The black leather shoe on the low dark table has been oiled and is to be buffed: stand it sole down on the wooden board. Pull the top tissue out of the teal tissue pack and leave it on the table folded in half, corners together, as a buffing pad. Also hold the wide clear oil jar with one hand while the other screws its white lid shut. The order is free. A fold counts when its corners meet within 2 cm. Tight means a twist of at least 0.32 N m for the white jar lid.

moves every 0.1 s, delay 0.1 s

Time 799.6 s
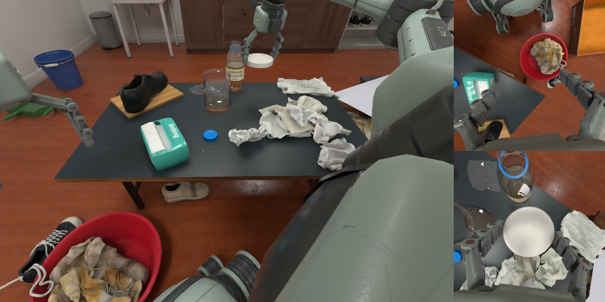C545 R527565436491596526595500533099e577519347 L428560304500600500431500428116e384505231

R468483481499510500500
R464491481499509500500
R462497481500509500500
R463501482500508500500
R463503482499508500500e481492507
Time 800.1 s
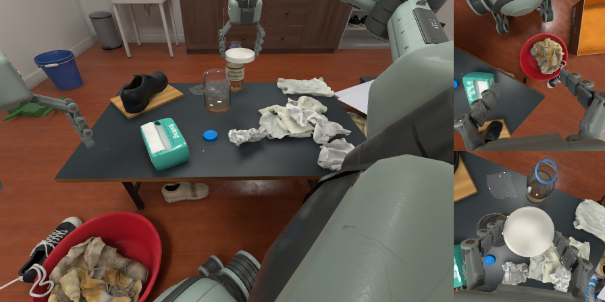C545 R508559425497596528599500514099e572516350 L428560304500600500431500428116e384505231

R466505484499506500500e482492506
R471505487500503501500
R478505490
R483504493500501500500
R491502496
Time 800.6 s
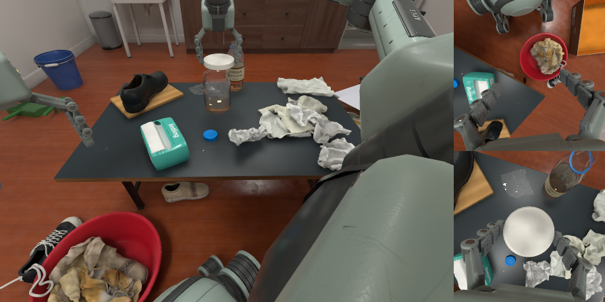C545 R492561417498596528600500506099e564513353 L428559304500600500431500428116e384505231

hold
hold
R500500500
R500501500
R500505500
R500511500
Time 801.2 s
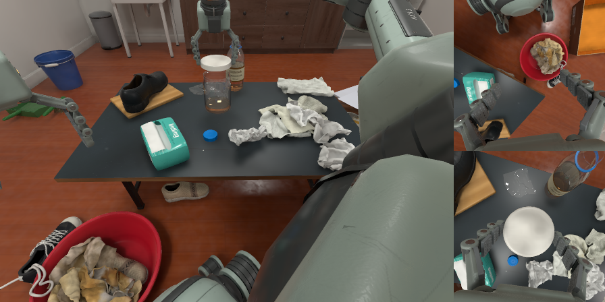C545 R491562417499596528600500505099e562513353 L428559304500600500431500428116e384505231

R501515500
R500515500
R500513500
R500510500
R500506500
